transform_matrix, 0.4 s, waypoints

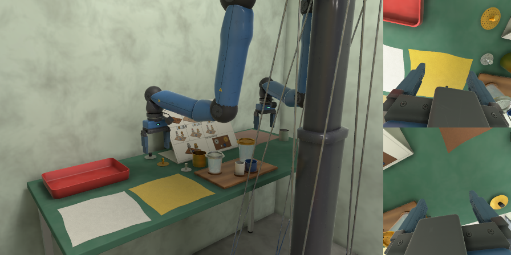R 384 -320 138, 0 1 -100, -23 -97 -1, 94. L 424 328 144, 0 0 -100, -1 -100 0, 93. Base. Camera -635 949 552, 77 -59 -26, -61 -79 -1
right matrix: 0.973 -0.229 0.002 0.384 -0.229 -0.973 0.013 -0.320 -0.001 -0.013 -1.000 0.138; gripper: 0.094
left matrix: 1.000 -0.006 -0.004 0.424 -0.006 -1.000 -0.003 0.328 -0.004 0.003 -1.000 0.144; gripper: 0.093
base: 0.000 0.000 0.000

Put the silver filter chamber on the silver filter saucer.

right matrix: 0.913 -0.407 -0.001 0.413 -0.407 -0.913 0.005 -0.475 -0.003 -0.004 -1.000 0.110
left matrix: 1.000 -0.005 -0.004 0.424 -0.006 -1.000 -0.003 0.328 -0.004 0.003 -1.000 0.144
